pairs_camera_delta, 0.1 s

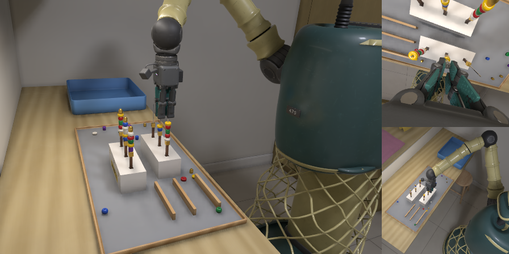R -80 -48 941, -6 92 38, -40 -37 84, 12. Camera 499, 6 -92 -38

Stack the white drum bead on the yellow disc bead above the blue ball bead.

position x=-1 y=+14 z=+6 rotation rx=-0.1 ry=+0.0 rz=+0.1 grip=-12
